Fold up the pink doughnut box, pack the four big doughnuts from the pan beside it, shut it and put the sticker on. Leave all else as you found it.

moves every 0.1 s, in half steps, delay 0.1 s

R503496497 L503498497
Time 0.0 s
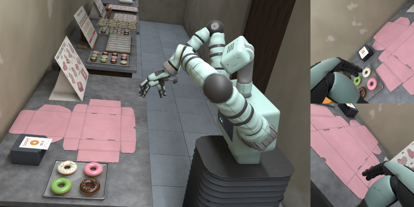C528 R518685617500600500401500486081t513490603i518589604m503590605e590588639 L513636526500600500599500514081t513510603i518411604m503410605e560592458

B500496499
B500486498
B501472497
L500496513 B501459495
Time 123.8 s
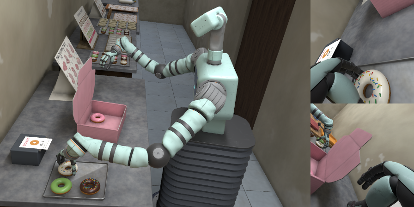C528 R447666654473587458453450427035t513516604i518563605m504563605e530668672 L435714490500600500575500433075t512507603i517419606m503420605e523669468

Lt500487503i500512500m500507500
hold
Lm500505500
Lm500502500
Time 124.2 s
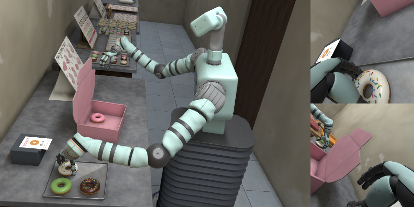C528 R447666654473587458453450427035t513516604i518563605m504563605e530668672 L435714490500600500575500433070t512506604i518424606m503423605e523670468

Lt501488502
hold
hold
L503490500
L503480500
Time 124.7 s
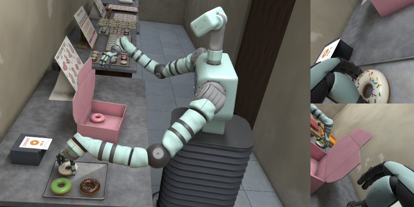C528 R447666654473587458453450427035t513516604i518563605m504563605e530668672 L435714490500600499575500433068t513504605i518425606m503424605e523669468

L503466500i500509500m500502500
L504452507
L516448541502502499500
L528448578503506497500
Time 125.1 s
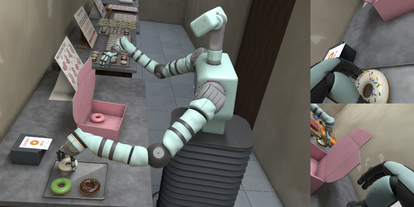C528 R447666654473587458453450427035t513516604i518563605m504563605e530668672 L435708491500600499575500433066t513503605i518425605m503424606e523667466

L533454594505510496500
L536456597505510496500t500490501m500502500
L537462599503510497500e488506520
L539466602504510499500
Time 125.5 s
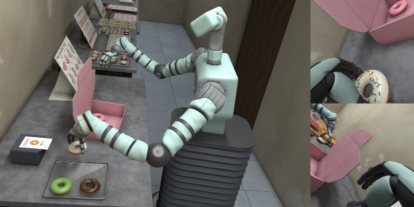C528 R447666654473587458453450427035t513516604i518563605m504563605e530668672 L441698510502600501571500429064t513503605i518426605m503425606e523666465

L539468602503510500500
L539472602502510499500
L539478602502510499500
L539480602501512502500t502491501i499509500m500502500
